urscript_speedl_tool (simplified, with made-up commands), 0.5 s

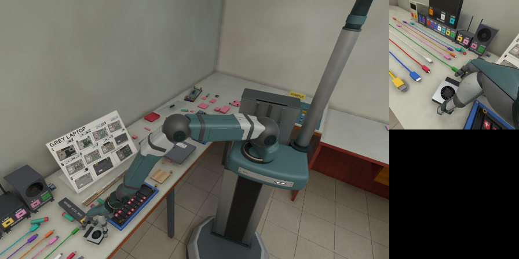R -373 905 494, -12 91 -40, -96 0 28, 61, tips 15 -5 124, 15 99 125, 6 44 75. Base. Camera 1737, 3 58 81, 100 -5 0

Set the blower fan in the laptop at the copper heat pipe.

speedl(in_tool([-0.009, -0.001, 0.023, 0.00, 0.00, 0.00]), a=5)
rq_move(111)
set_thumb([0.000, 0.010, 0.001])
set_index([0.000, -0.010, 0.001])
set_middle([0.000, 0.000, 0.000])
set_base([0.000, 0.000, 0.000])
